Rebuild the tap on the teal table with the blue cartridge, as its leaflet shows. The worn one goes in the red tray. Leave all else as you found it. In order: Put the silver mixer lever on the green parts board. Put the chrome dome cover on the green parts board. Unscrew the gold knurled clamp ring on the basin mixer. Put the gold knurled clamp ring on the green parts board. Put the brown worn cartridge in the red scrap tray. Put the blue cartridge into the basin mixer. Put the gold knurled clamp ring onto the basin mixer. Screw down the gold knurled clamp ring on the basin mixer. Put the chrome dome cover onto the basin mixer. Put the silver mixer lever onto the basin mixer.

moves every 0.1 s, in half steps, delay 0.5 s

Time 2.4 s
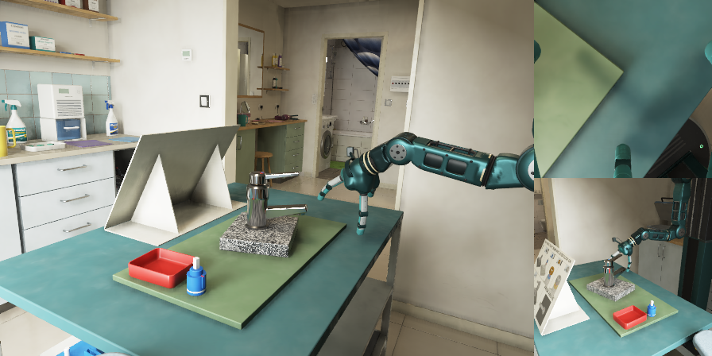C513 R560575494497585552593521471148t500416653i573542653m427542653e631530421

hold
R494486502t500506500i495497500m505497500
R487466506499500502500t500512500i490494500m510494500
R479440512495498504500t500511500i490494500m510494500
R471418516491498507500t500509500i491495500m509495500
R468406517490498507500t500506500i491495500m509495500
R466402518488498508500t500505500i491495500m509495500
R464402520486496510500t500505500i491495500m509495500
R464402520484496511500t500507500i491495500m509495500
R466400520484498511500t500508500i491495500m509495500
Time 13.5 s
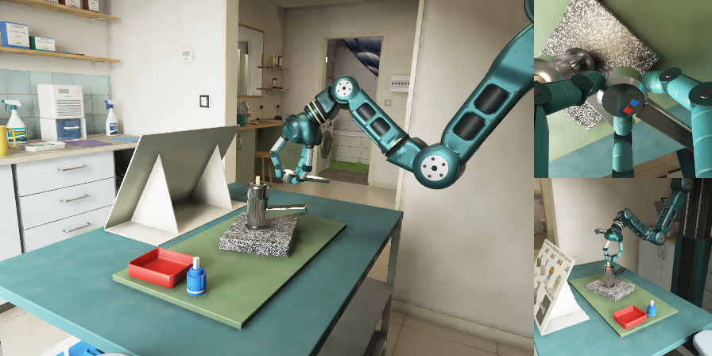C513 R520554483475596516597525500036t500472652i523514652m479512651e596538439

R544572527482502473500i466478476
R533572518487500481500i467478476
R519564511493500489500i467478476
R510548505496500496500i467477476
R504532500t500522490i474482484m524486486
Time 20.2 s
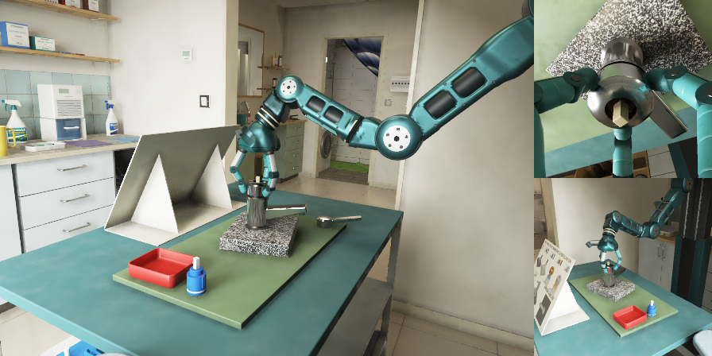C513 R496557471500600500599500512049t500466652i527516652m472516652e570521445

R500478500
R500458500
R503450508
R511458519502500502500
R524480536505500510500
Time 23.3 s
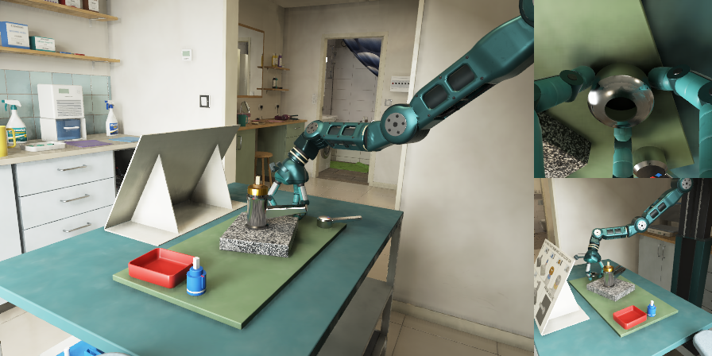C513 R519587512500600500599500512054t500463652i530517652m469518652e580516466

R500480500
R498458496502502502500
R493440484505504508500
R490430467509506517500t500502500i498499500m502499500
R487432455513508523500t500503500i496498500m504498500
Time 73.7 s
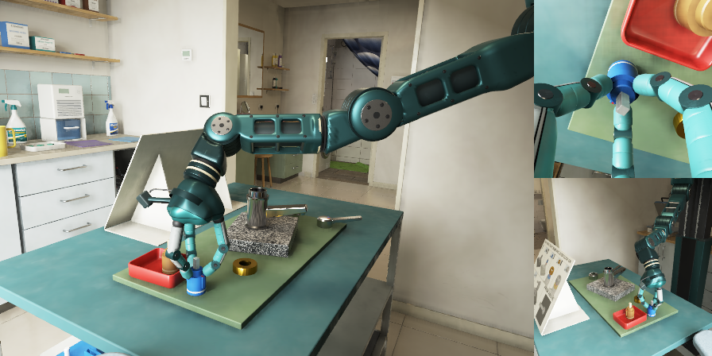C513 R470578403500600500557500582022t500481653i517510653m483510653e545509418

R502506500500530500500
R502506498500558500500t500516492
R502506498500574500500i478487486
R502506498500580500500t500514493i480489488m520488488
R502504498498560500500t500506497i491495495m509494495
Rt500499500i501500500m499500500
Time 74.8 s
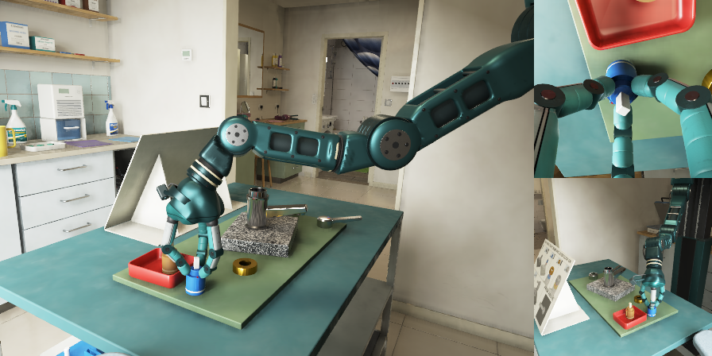C513 R470578403500600500594500535019t500482652i515509653m484509653e553521414

Rt500495500i507504500m495503500
Ri504502500m498501500
Rt500501500i500500499
R500498500t500501500i499499500
hold
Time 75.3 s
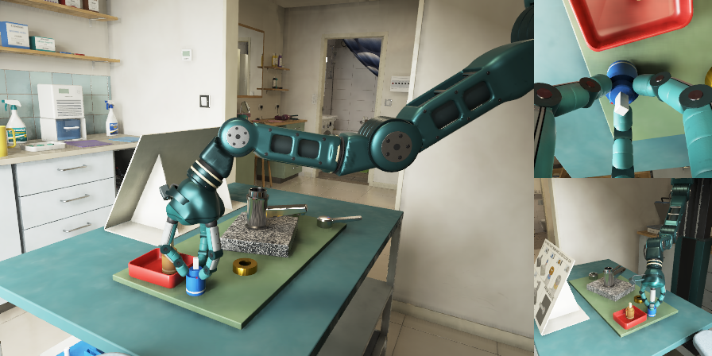C513 R471578403500600500594500533025t500479652i518510653m481511653e553521414

R500498500500476500500
R500500500500444500500
R500500502500426500500
R500498502500424500500
R498498500500444500500
hold
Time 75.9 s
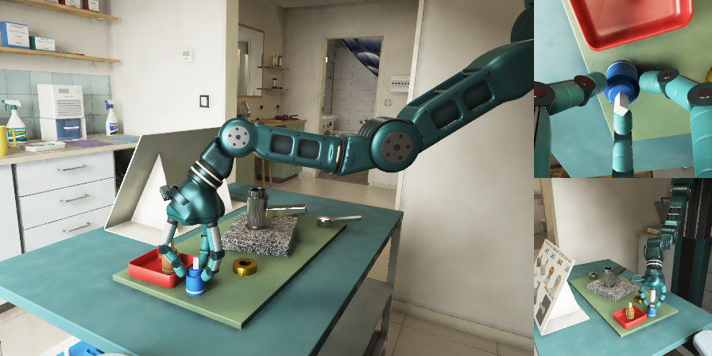C513 R471578403500600500592500539035t500475652i522513653m478513653e553521414

R500500500498494500500
hold
hold
Ri498499500m502499500
Rt500504501i495497500m505497500
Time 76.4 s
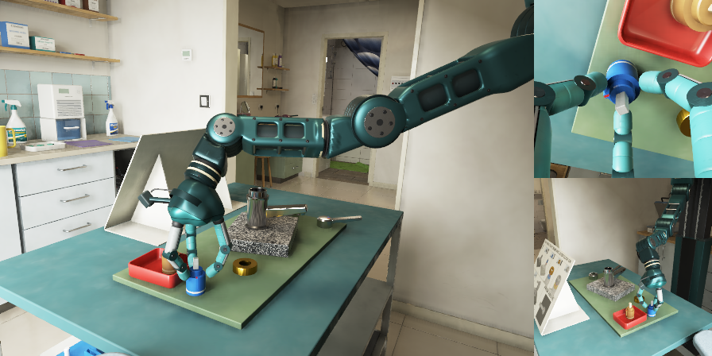C513 R470578403500600500560500580034t500475652i522513653m478513653e547511417

Rt500504501
R502500500t500505500i495497500m505497500
Rt500506499i495497499m505497499
Rt500507499i499499499m505497499
Rt500502499i498499499m502499499
Rt500507496i490494495m509495495
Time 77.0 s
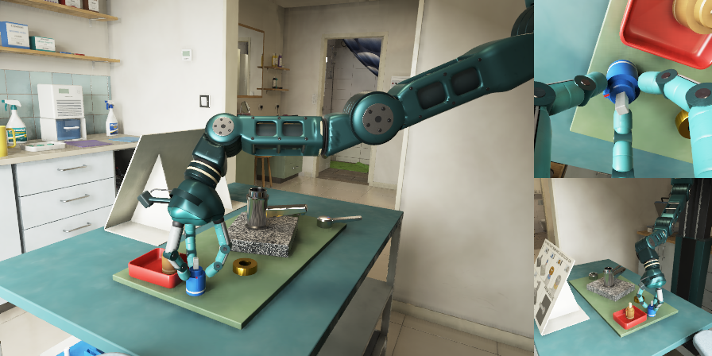C513 R470578403500600500560500580031t500475653i521512653m479512653e546510418

Rt500513493i482490490m516491490
Rt500517492i479488488m521488488
hold
hold
R498504500
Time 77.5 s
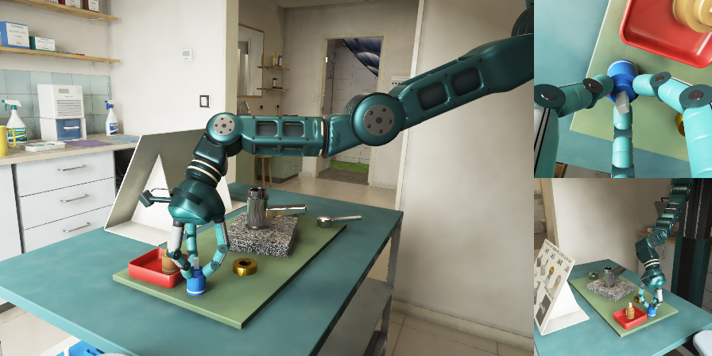C513 R471578403500600500560500580021t500481653i517510653m484509653e547511418

Ri479488487
hold
hold
R500504500500536500500
R500504500500570500500
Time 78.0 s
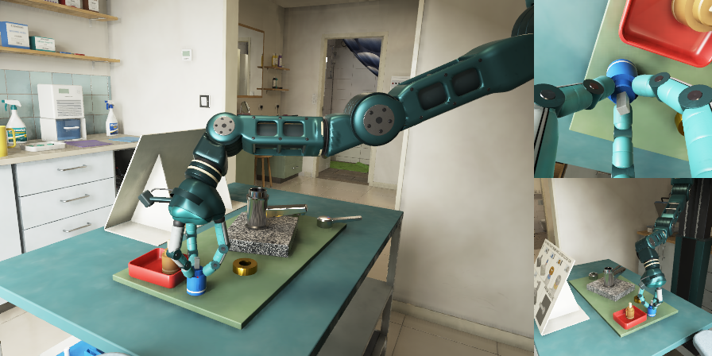C513 R471578403500600500560500580020t500482652i516509652m484509653e546510418

R502504498500584500500
R500504498500578500500t500515493i479488488
R498504498500550502500t500510495i485491491m514492491
Rt500500499i497498497m503498497
Rt500493501i505503500m495503500
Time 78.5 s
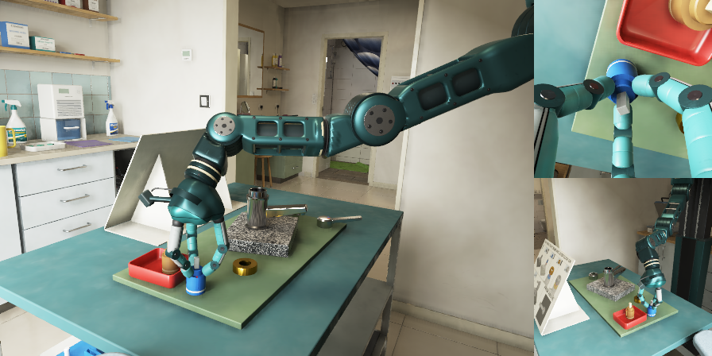C513 R471578403500600500567500574020t500482652i516509652m484509653e548513417

R500502500t500492500i506504500m494504500
Rt500493501i507504501m493504501
Rt500497500i504502500
Rt500500501i501500500m499501500
Rt500501500
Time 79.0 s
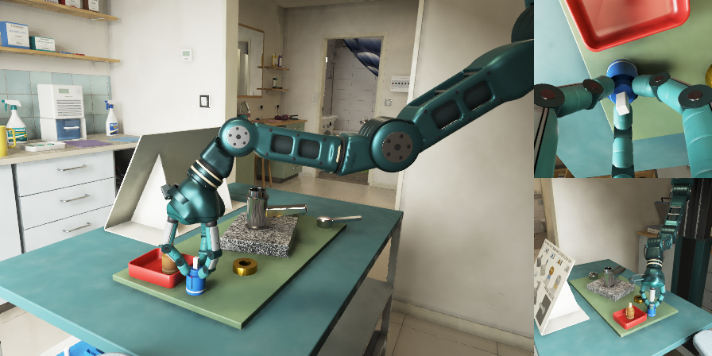C513 R470578403500600500595500530021t500481652i516509652m484509652e553521413

hold
R500498500500496500500
R500498500500470500500
R500500500500444500500
R500500500500430500500
R500500500500432500500
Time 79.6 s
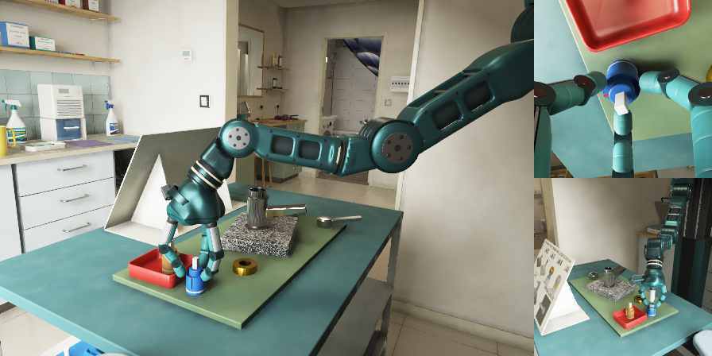C513 R471579403500600500595500530035t500474653i522513652m478513652e553521413

R500498500500458500500
hold
R500500500500498500500
hold
R500500502
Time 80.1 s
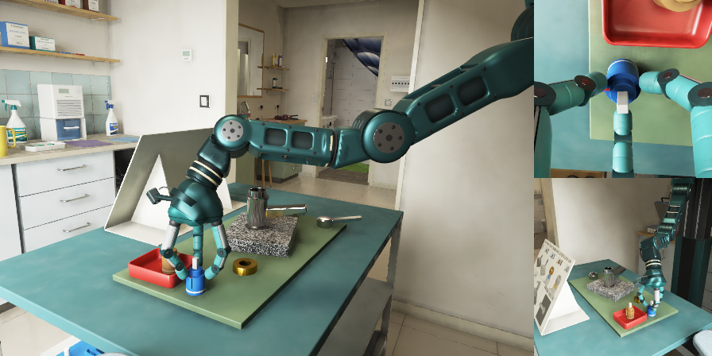C513 R471578403500600500571500570034t500475653i522513652m478513652e549515417

hold
hold
hold
R502500502
hold
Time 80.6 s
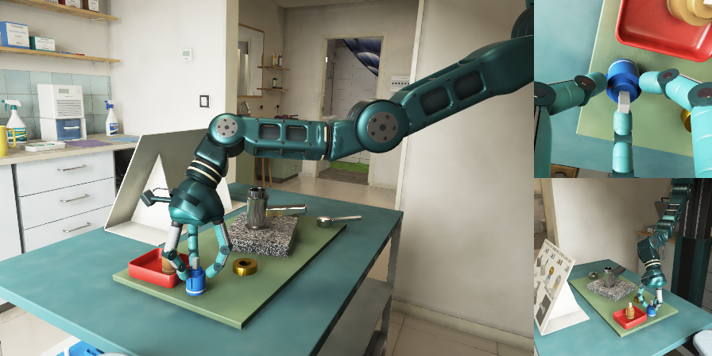C513 R471578403500600500566500575034t500475653i522513652m478513652e548513417

hold
hold
R498502500t500505500i496498500m504498500
hold
Rt500505500i496498500m504498500
Rt500505500i496498500m504498500
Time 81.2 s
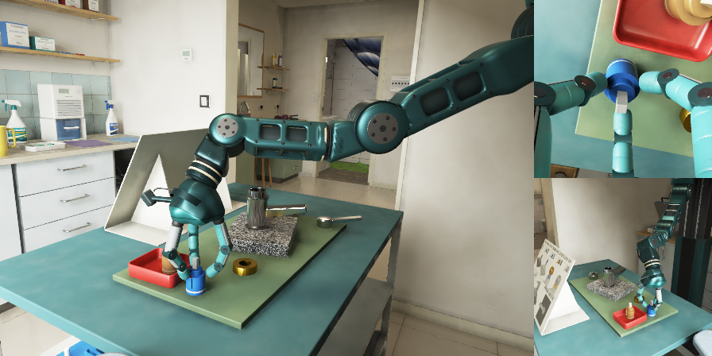C513 R471578403500600500567500575034t500475653i522513652m478513652e548514417

R500502500t500503500i501500500m504498500
Ri499499499m501499499
Rt500507497i492495496m508495496
Rt500508496i490494496m509495495
R500502500500504500500t500508496i490494496m509495496
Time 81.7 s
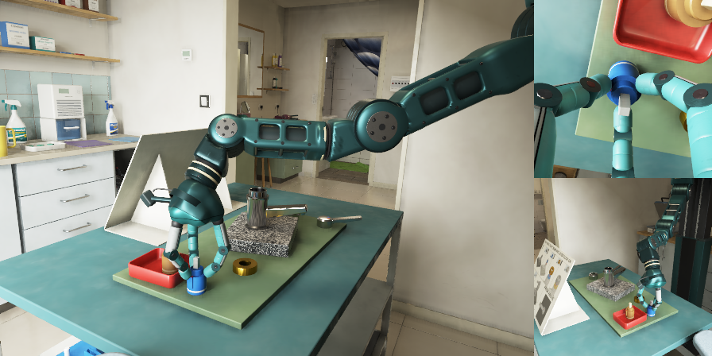C513 R470579403500600500567500575026t500479653i519511652m481511653e548513417

R500502500500530500500i489494496m510494496
R500504500500558500500t500508496i488493495m511494495
R502504498498570500500t500509496i487493494m512493494
R502504498498568500500
R500504498500544500500t500505498i491495496m508495496
Rt500498500i499499499m501500499
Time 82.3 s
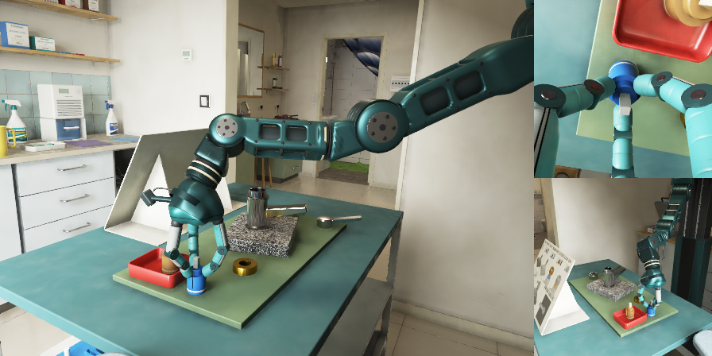C513 R470578403500600500569500572021t500483652i517510652m483510652e548514417

R500502498t500492500i504502500m495503500
Rt500492501i505503501m494503501
Rt500493501i506503501m494503501
Rt500498500
Ri501500500m499500500
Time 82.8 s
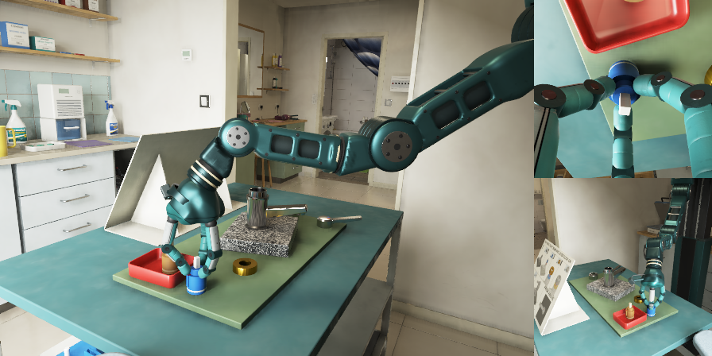C513 R470578403500600500595500530021t500483652i517510652m484510652e553521414

hold
hold
R500500500500494500500
R500500500500466500500
R500498502500434500500
R500498502500420500500
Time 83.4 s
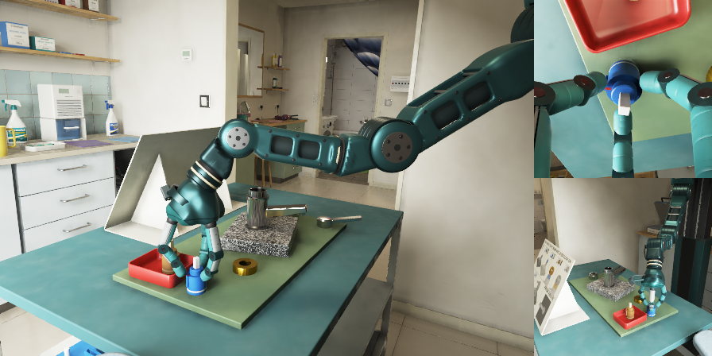C513 R470579403500600500595500530035t500475652i523513653m478513653e553521413

R498498500500422500500
R498498500498450500500
R500498500
hold
hold
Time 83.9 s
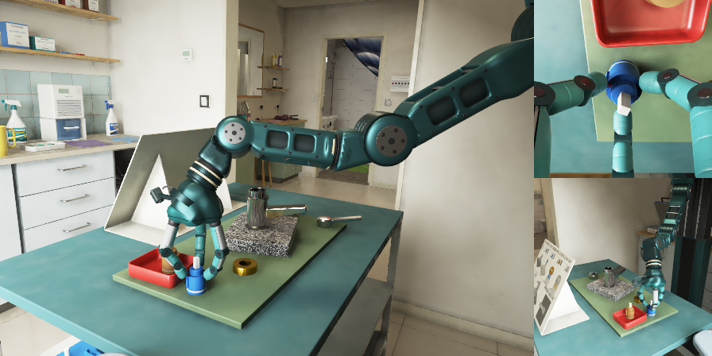C513 R471579403500600500581500559034t500475652i522513653m478513653e552519415

R502500502t500502500i497498500m503499500
R502502504t500504500i495497500m504497500
Rt500504500
Rt500504500i495497500m505497500
Rt500505500i500500499m505497500
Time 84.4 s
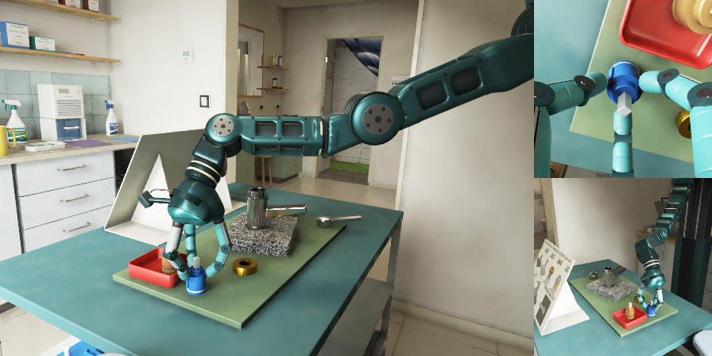C513 R470578403500600500560500580034t500475652i522513653m478513653e546510418

Rt500505500i500500499m501500500
Rt500505500
R500504500t500505497i492495497m508495496
R500502500t500510495i484491493m516491492
R502494500t500514492i479488488m522487487e502494498
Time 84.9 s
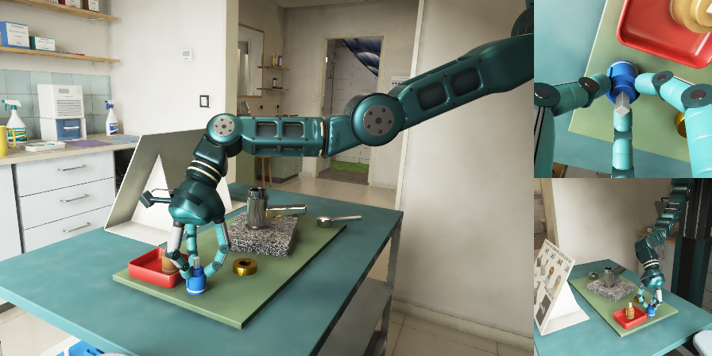C513 R471578403500600500560500580025t500479652i518511653m482510653e547511418

R500478500i479488488e502476498
R498458500t500509495i485491492m515491492e502464500
R500450500e502464500
R502454500e502466498
R502466500t500509496e500462498
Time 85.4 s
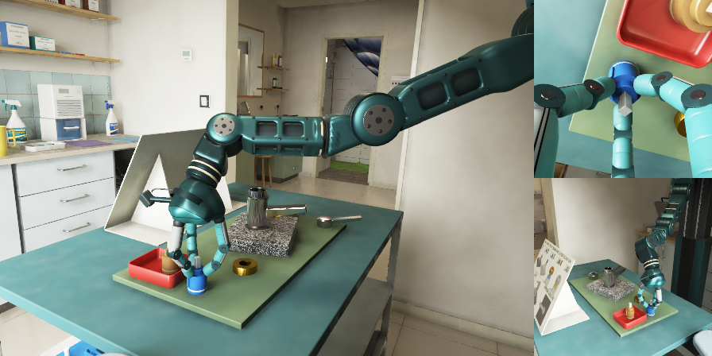C513 R471578403500600500560500580021t500483652i517510652m483510652e547511418

R500482500e498466500
Re500482500
hold
R500500500
hold
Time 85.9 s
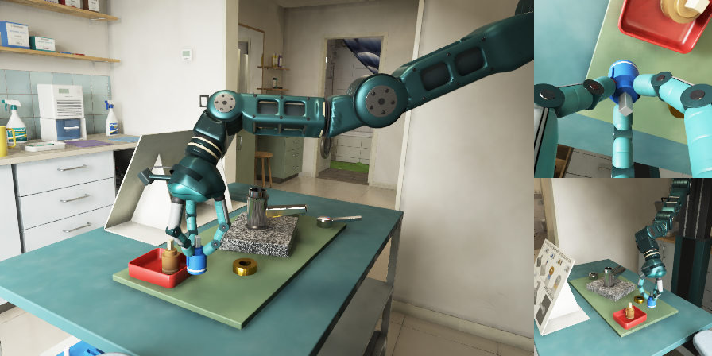C513 R471567403500600500560500580021t500483651i517510652m484510652e547501418

hold
R502480504
R503460508500504502500
R509450523499510508500
R517450541499514512500t500510495i483490491m517490491
R524454554499518516500t500513494i480489489m520488489
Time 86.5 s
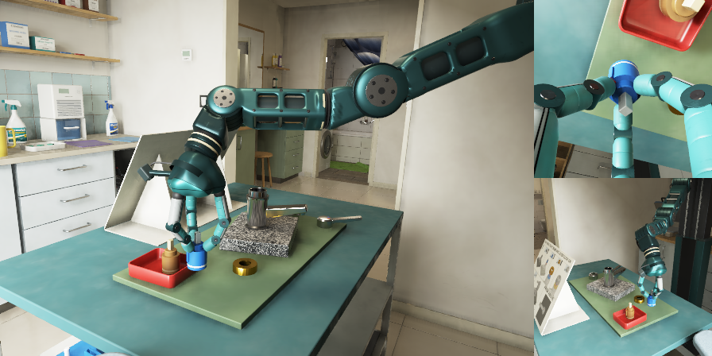C513 R471566403500600500560500580021t500483651i517510652m484510652e547499418

R526460562499520522500t500514493i479488488m521488487
R526466564498522526500
R528470562498524528500
R528472564498526526500
R529472572499528522500
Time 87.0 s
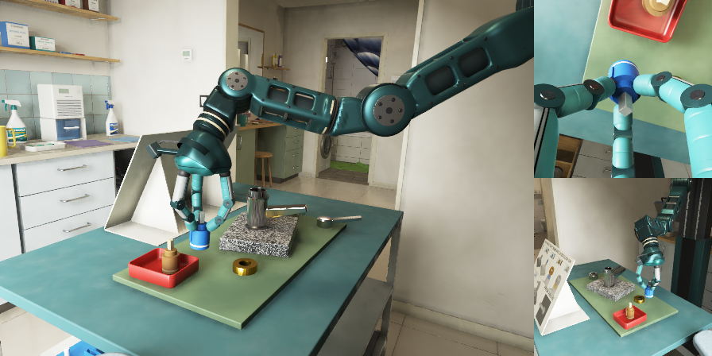C513 R472557408494600499565504576021t500483651i517510652m484509652e553508420

R531474578497532514500t500513494m520488488
R531476580496532502500i480489489
R529478582495532490500t500513493i480488488
R525480576493530480500t500509495i484491491m516491491
R523486570492526473500t500511494i482490490m518490489
